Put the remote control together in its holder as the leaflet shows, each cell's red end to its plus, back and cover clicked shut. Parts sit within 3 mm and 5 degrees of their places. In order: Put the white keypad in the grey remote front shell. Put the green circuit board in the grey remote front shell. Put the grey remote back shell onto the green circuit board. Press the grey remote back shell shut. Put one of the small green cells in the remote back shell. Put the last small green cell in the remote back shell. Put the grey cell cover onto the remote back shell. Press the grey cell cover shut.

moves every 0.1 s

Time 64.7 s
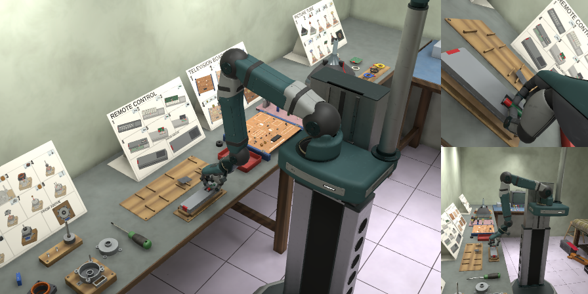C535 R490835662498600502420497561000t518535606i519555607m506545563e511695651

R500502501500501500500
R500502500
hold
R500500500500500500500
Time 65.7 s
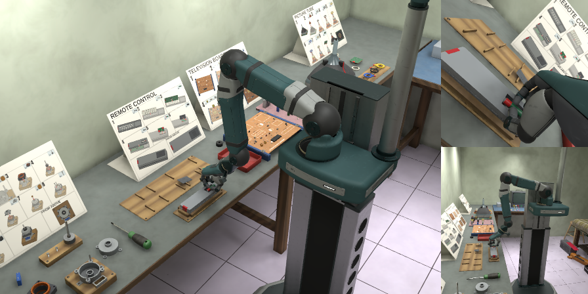C535 R490836662498600502421497561000t517535606i519555607m506545563e510696651

hold
Rt500503499i500497499
Rt501500500i500499500
Rt500498500i500502500
Rt500496500i499504499
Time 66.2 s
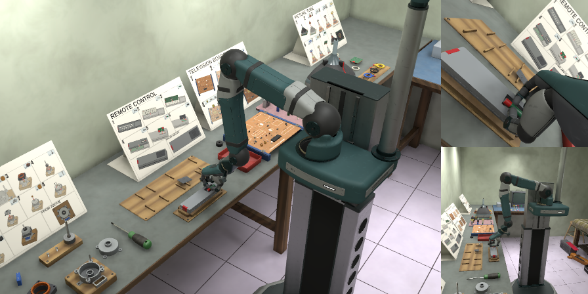C535 R490836662498600502421497561001t518534606i519556608m506545563e510696651

Rt500492501i499510499m500499503
Ri499509500m500499506
Rt500497500m500500506
Rm500500506
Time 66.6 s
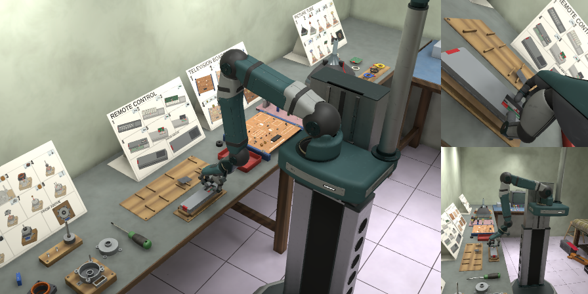C535 R490836662498600502421497561012t517528606i518565607m506544568e510696651

Rm500500505
hold
R500495500m500500502
R500488500
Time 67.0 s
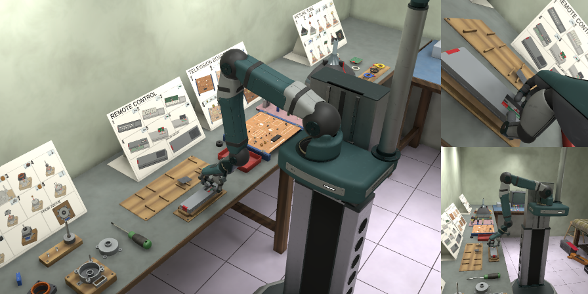C535 R490835662498600502421497561012t517528606i517566608m506544573e510695651

R494485505
R484488513t500501500m500500501
R477493519
R475496521
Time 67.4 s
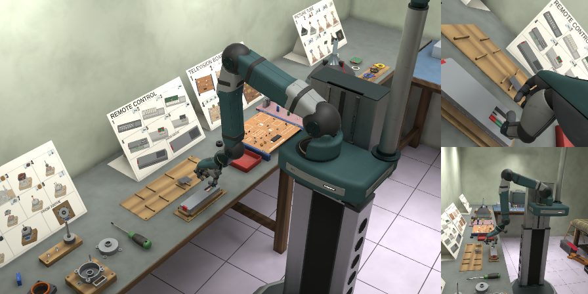C535 R485830666498600502421497561012t518528606i517566608m506544574e512690650

R481498516
hold
R499500502
R500500500
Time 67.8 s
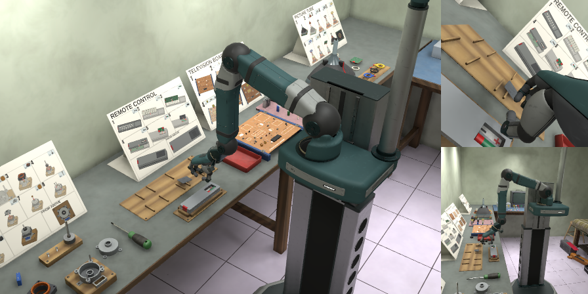C535 R480830671498600502421497561011t518528606i517566608m506544574e512690650

hold
R501501507499503501500
R502501519498508502500
R504502530497512503500
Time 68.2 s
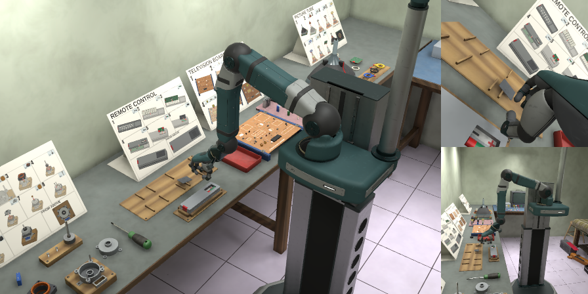C535 R480830675496600500426497567011t518528606i517566608m506544574e513691652

R505502536497514504500
R505502539497514504500
R505502540497514504500
R506502538497513504500
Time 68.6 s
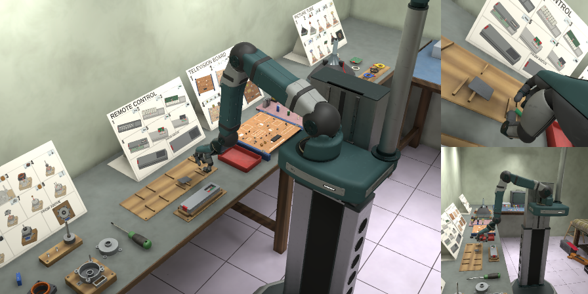C535 R482831691490599496441497581011t518528606i517566608m506544574e518694659

R506501534498512504500
R504501524499509503500
R503501512
R502500503500501500500
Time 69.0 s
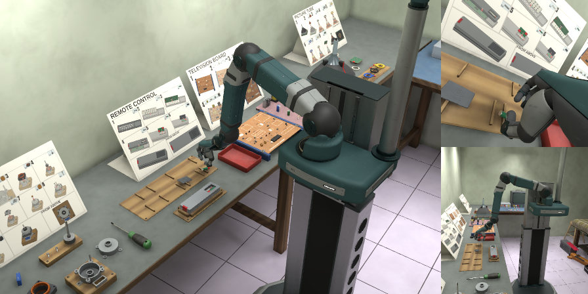C535 R483832699486599495449497586011t518528606i517566608m506544574e522696663

hold
hold
R502513502500502501500
R503526502499503502500
R501527501
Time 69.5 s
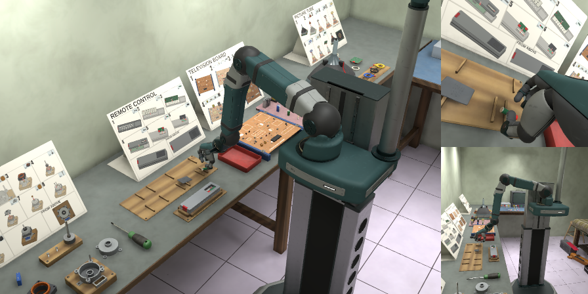C535 R483837700484599495452497587011t518528606i517566608m506544574e521701664

R499519500
R499510499
hold
hold
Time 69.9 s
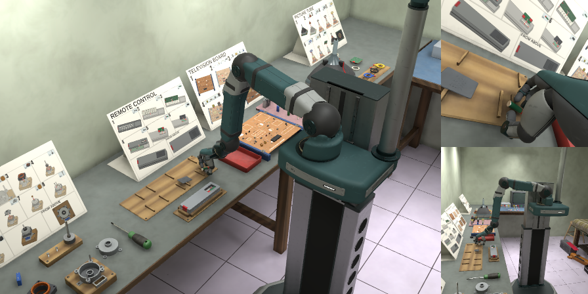C535 R483842700484599495452497588011t518528606i517566608m506544574e521706665

hold
Rt500504500i500495500
hold
Rt500504500i501495500
Ri501495500
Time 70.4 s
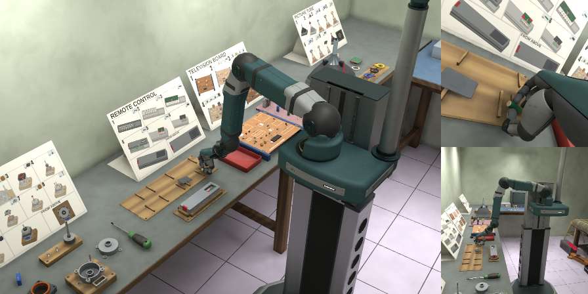C535 R483842700484599495452497588005t518532606i518561608m506544574e521706665

Ri501495500
Rt500502500i500495500
Rt500503500i500495500
Rt500499500i500499500
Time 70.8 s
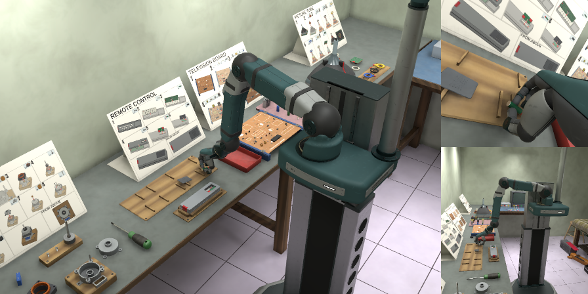C535 R483842700484599495452497588001t518534607i518556609m507544574e521706665

Rt500501499i500498498m500500499
Rt501503498i501496497m500500497
R500497500t501505497
R500491500t500505498i501495498m500500497
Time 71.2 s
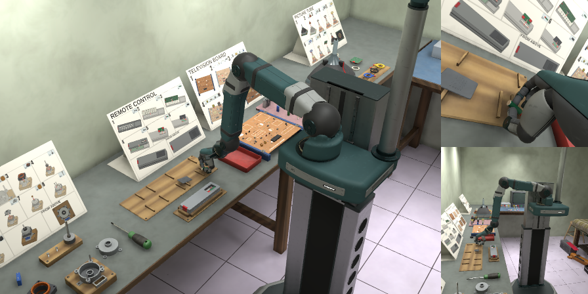C535 R483841700484599495452497588000t518535606i519556607m507544572e521705665

R501483500t500505498i501495498m500500497
R501476500m500500497
R506474495502497498500t500506498i501494498m500500497
R514476487504492495500m500500497
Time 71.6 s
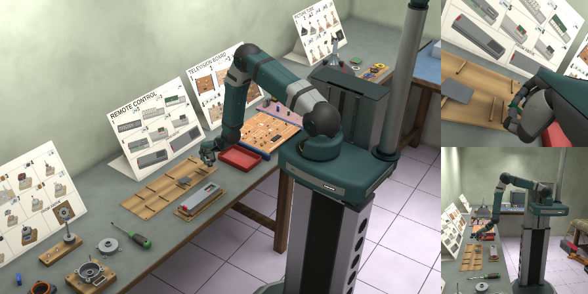C535 R485832698486599496449496586000t518535606i519555608m507544568e522697664

R521484480506489493500
R524493477507487492500i501494497m500500497
R525500477507487491500
R525502477507487491500m500500497
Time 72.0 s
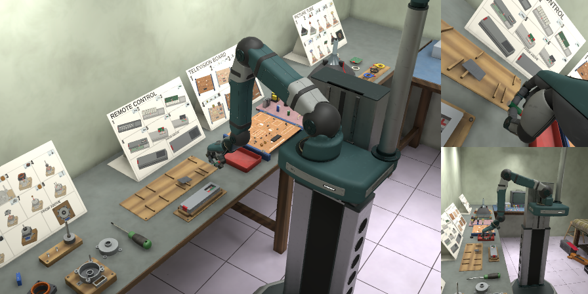C535 R496829689498600505434495575000t517535606i519555608m507544565e523690662

R524502478506488492500
R521501480505489493500
R515501486504492494500m500501499
R507501494
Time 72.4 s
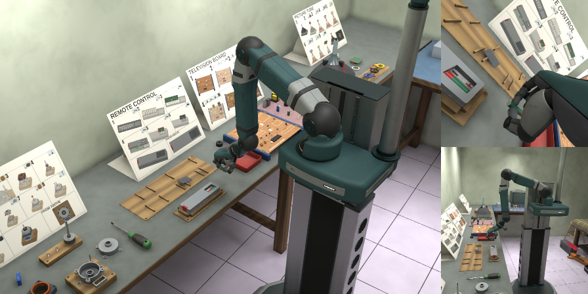C535 R504829683506599513424496564000t517535606i519555608m507544563e524690662

R502501499
hold
hold
B504500500
B516500500
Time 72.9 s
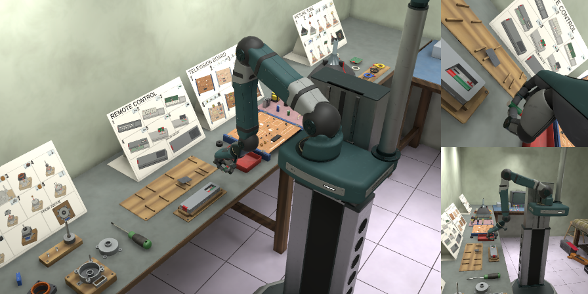C535 R504830682506599512424496564000t517535606i519555608m507545562e523690662

B532500500
B546500500
B553500499
B553500499
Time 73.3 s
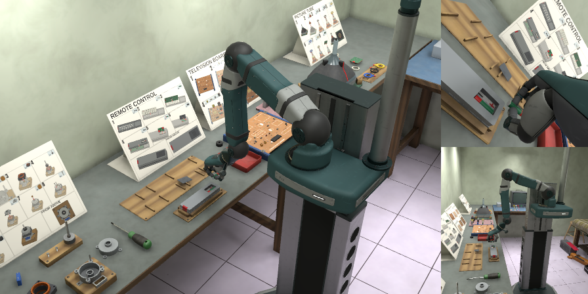C535 R492830669506599512424496564000t517535606i519555608m507545562e512690649

B546500499
B534500500
B517500500
hold
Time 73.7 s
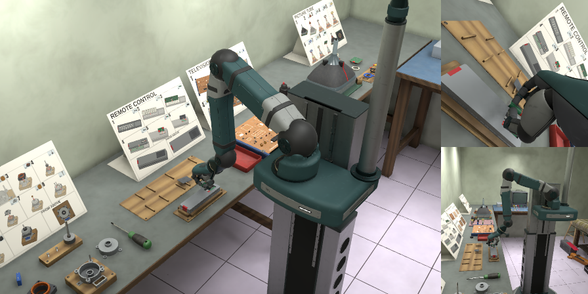C535 R483830658506599513424496565000t517535606i519555608m507545562e503690638

hold
hold
hold
hold
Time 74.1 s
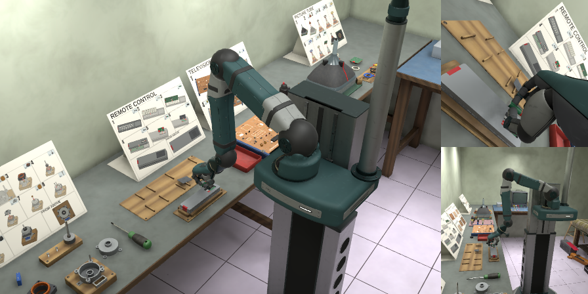C535 R483830658506599512424496565000t517535606i519555608m507545562e503690638

hold
hold
hold
R505501505498505502500
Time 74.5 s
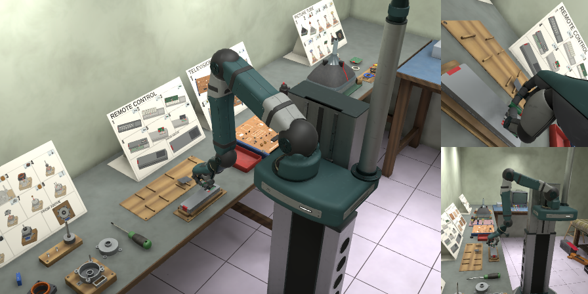C535 R483830658506599512424496565000t517535606i519555608m507545562e503690638

R510502509496510503500
R510504510495511503500
R508507508496509503500
R505510505498506502500
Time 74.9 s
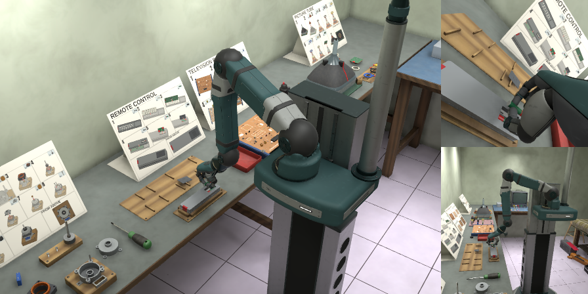C535 R486832662503600506433498575000t517535606i519555608m507545562e506691641

R503510503
R501507501
hold
hold
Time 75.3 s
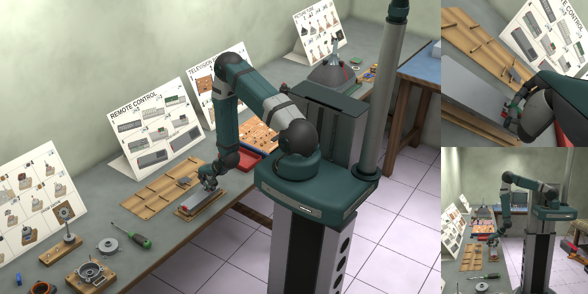C535 R487835662502600505435497576000t517535606i519555608m507545562e506694642

hold
R500502500
R500504500t502505498i501494496
hold
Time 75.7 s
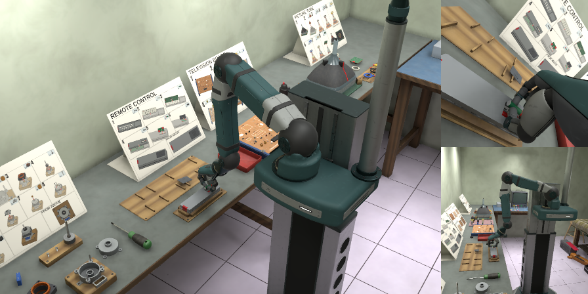C535 R487836662502600505435497576000t518535606i519555608m507545562e506695642

R500501500
hold
hold
Rt500503499i500497498
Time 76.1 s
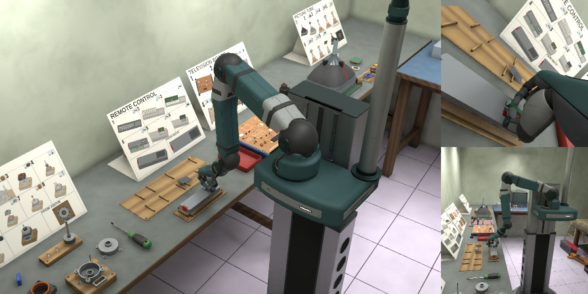C535 R487836662502600505435497576000t519534606i519555608m507545562e506695642

Rt499500500i500499500
Rt500498500i500502500
Rt500496500i500504500
Rt500492501i499510499m500499503
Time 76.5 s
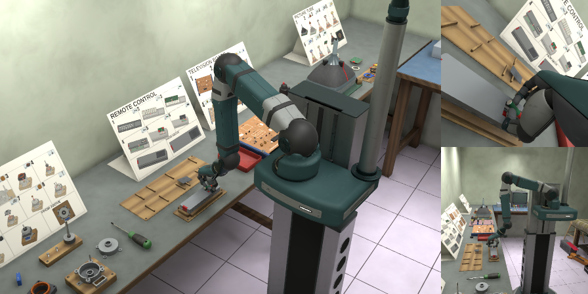C535 R487836662502600505435497576005t519531607i519558608m507545563e506695642

Rt499492501i499510499m500499507
Rt499498500i499506500m500498507
Rm500500506
Rm500500505
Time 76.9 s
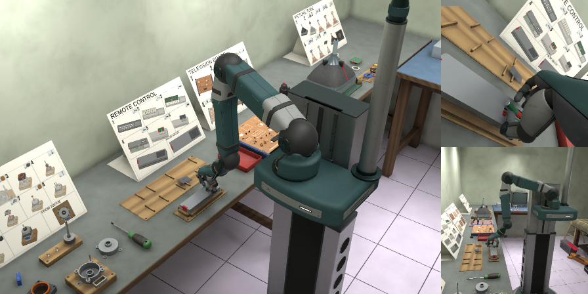C535 R487836662502600505435497576012t518527607i518566608m507543571e506695642

hold
R499495500
R499488500m500500501
R494486505500499500500
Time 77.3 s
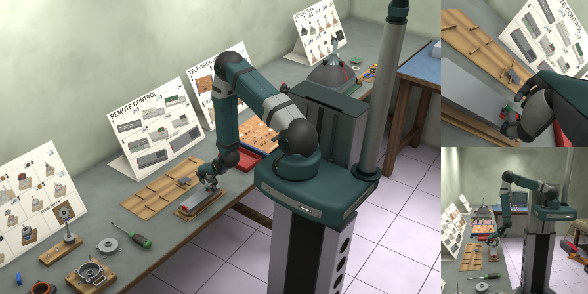C535 R487832663502600505435497576012t518528607i518566608m507543574e506693642

R484489513500498500500
R477494519500498500500
R475497521500498500500
R482498516
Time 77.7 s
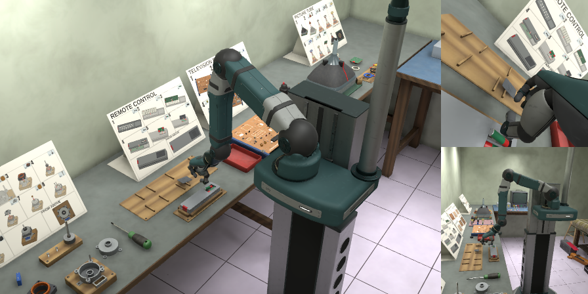C535 R478830670502600506433497574012t518528607i518566608m507543574e505691640

R491499507
hold
hold
hold
R511501483
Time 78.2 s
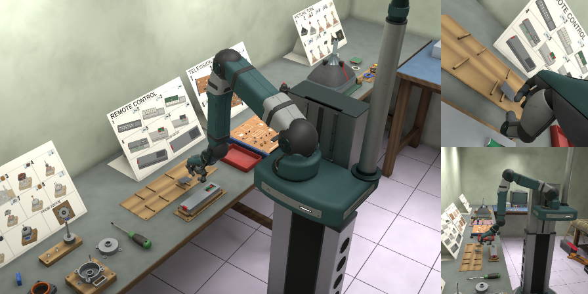C535 R476830671502600506433497574012t518528607i518566608m507543574e505691640

R521502467500499500500
R523503463
R520504469500499500500
R513506479500499500500
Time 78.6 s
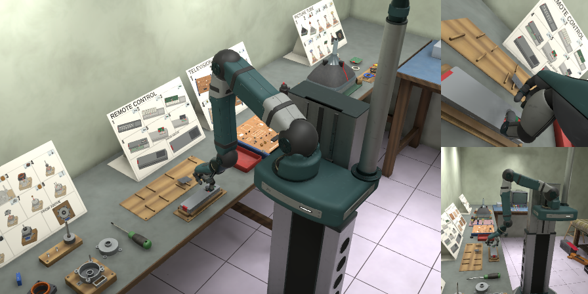C535 R485831658502600506432497573012t518528607i518566608m507543574e504691639

R507508488
R504509495
R502508499
R501505502
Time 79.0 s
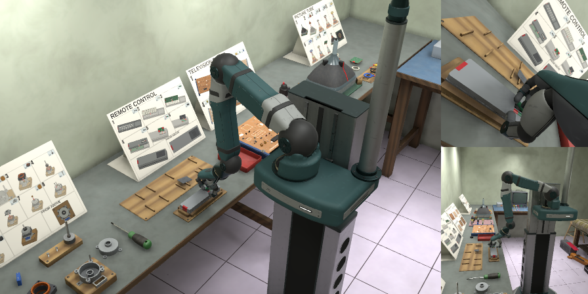C535 R487835655502600506432497573012t518528607i518566608m507543574e503695640

R501502502500501500500
R502500502
hold
R501500501
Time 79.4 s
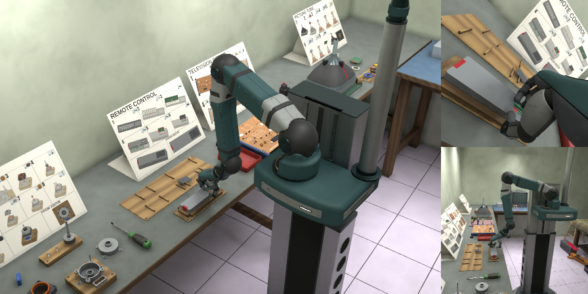C535 R488835655502600506432497573012t518528607i518566608m507543574e503695641

hold
hold
hold
R500490500
R500482500
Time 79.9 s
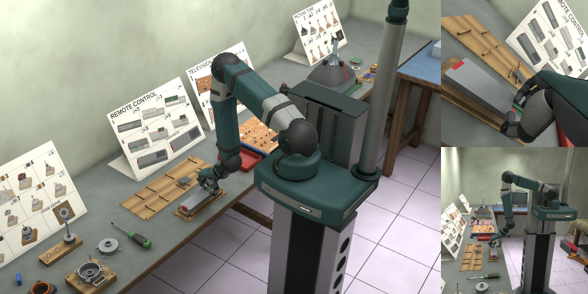C535 R488832656502600506432497574012t518528607i518566608m507543574e504694640

R500486500
hold
hold
hold
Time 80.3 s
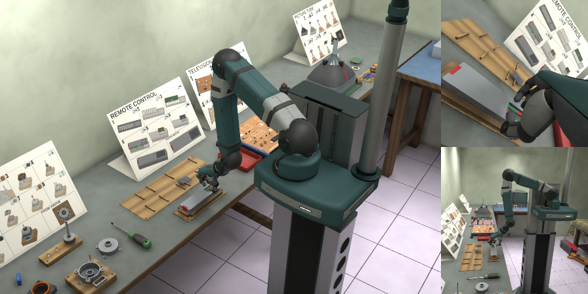C535 R488830656502600506432497574012t518528607i518566608m507543574e504690639

R490500514499502501500t498490500i498512500
R479501528498504502500
R473501537497505502500t499490500
R472502539497505502500
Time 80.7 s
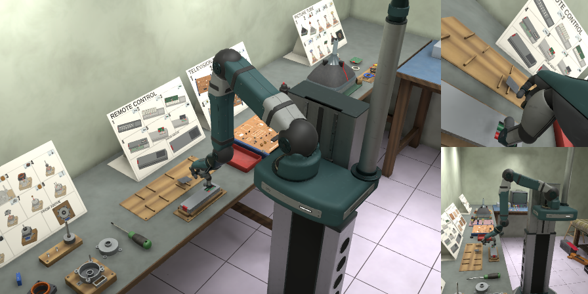C535 R479831667500600503437498577028t516517607i516578608m507543574e505691640

R471501540497505502500
R472501539498505502500
R475501536498505502500
R479501530499504502500
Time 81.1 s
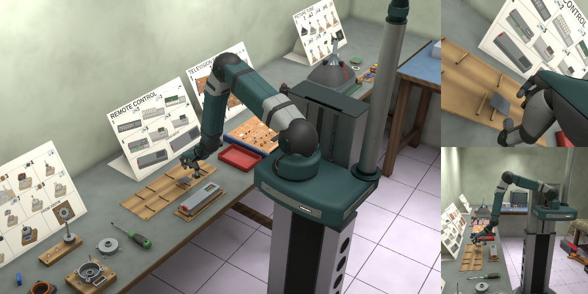C535 R468832683497600499442500582030t516516607i516578608m507543574e505694641

R487500518500502502500
R496500506500501501500
hold
hold
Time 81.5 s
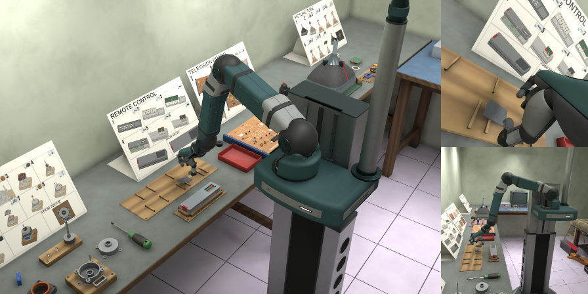C535 R466832686496600498443499582030t516516607i516578608m507543574e505696642

R501511500
R501522501
R501526501
R500521501500500500500
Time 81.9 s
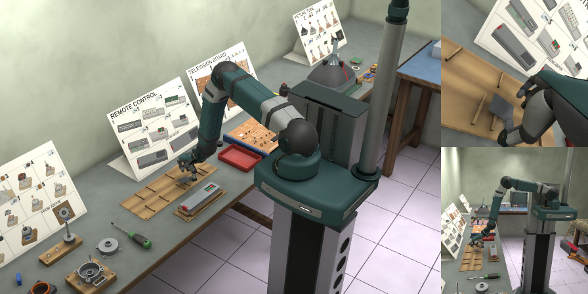C535 R466840686496600498443499582030t516516607i516578608m507543574e504703643

R500516500
R500512499
hold
R500502500
